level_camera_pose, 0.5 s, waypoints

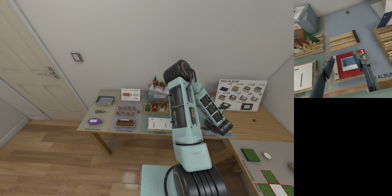R 383 656 430, 3 75 66, 100 1 -6, 62. Base. Camera 780, 0 71 71, 100 0 0
R596664357503575566600501494062 B500500500

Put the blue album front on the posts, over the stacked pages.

R641660370504567574600500495138
